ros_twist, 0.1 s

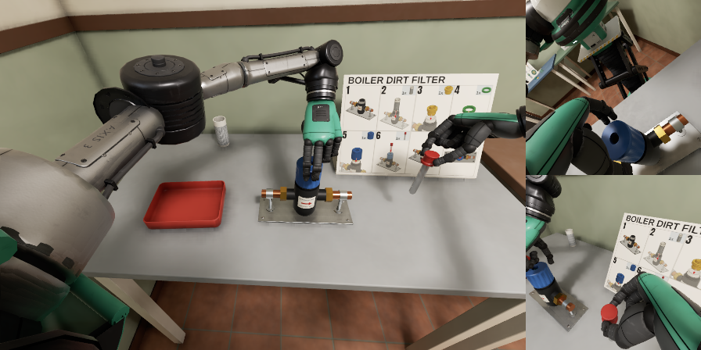R 626 -98 193, -39 46 -80, 77 64 0, 10, tips 15 29 124, 15 64 125, 7 45 62, -10 43 56, -22 42 51. L 519 141 169, 0 -1 -100, 93 36 0, 70, tips 15 -4 124, 24 -89 126, 6 -89 125, -10 -40 66, -21 -40 60. Base. Head 27 38. Camera 114 40 506, 65 36 -67, 46 -89 -4

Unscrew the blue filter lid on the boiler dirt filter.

right_twist: {linear: {x: 0.000, y: 0.000, z: 0.000}, angular: {x: 0.00, y: 0.00, z: 0.00}}
right_gripper: {position: 0.000}
right_thumb: {thumb_x: 0.000, thumb_y: 0.000, thumb_z: 0.000}
right_index: {index_x: 0.000, index_y: 0.000, index_z: 0.000}
right_middle: {middle_x: 0.000, middle_y: 0.000, middle_z: 0.000}
right_ring: {ring_x: 0.000, ring_y: 0.000, ring_z: 0.000}
right_little: {little_x: 0.000, little_y: 0.000, little_z: 0.000}
left_twist: {linear: {x: 0.000, y: 0.000, z: 0.000}, angular: {x: 0.00, y: 0.00, z: 0.00}}
left_gripper: {position: 0.061}
left_thumb: {thumb_x: 0.000, thumb_y: 0.000, thumb_z: 0.000}
left_index: {index_x: 0.000, index_y: 0.000, index_z: 0.000}
left_middle: {middle_x: 0.000, middle_y: 0.000, middle_z: 0.000}
left_ring: {ring_x: 0.000, ring_y: 0.000, ring_z: 0.000}
left_little: {little_x: 0.000, little_y: 0.000, little_z: 0.000}
cmd_vel: {linear: {x: 0.000, y: 0.000}, angular: {z: 0.00}}
head: {pan: 0.00, tilt: 0.00}
